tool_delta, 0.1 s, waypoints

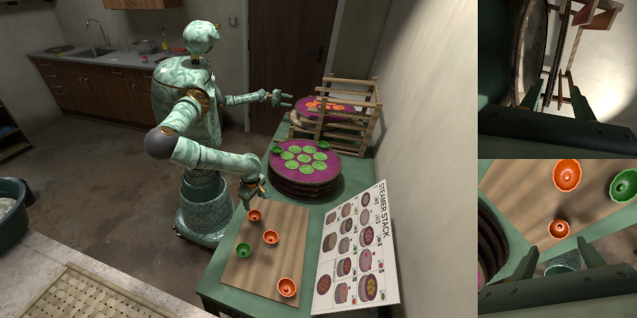R 34 701 608, 8 99 13, -65 15 -75, 70. L 315 646 1409, 88 0 -48, 0 -100 -1, 50. Base. Camera 837, -2 62 78, 100 4 0

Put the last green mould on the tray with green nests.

R523572506498506508500 L500499501500500500500 B500500500
